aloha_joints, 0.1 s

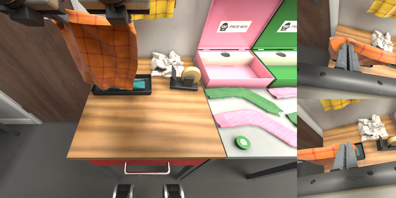R joints 111 6 -86 104 -118 97 95, 462 54 1122, 76 1 -65, 1 -100 0, 3. L joints 89 57 -61 131 -119 95 65, 461 209 1122, 76 0 -65, 0 -100 0, 2. Torso joints 383. Base. Head 0 52. Camera 115 0 1249, 62 0 -79, 0 -100 0
[1.559, 1.001, -1.056, 2.285, -2.073, 1.653, 1.142, 0.02, 1.935, 0.109, -1.495, 1.812, -2.057, 1.691, 1.651, 0.02, 0.383, 0.000, 0.000, 0.000, 0.000, 0.908]

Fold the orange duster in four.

[1.560, 1.001, -1.056, 2.286, -2.073, 1.653, 1.142, 0.04, 1.935, 0.109, -1.495, 1.812, -2.057, 1.692, 1.652, 0.05, 0.383, 0.000, 0.000, 0.000, 0.000, 0.908]
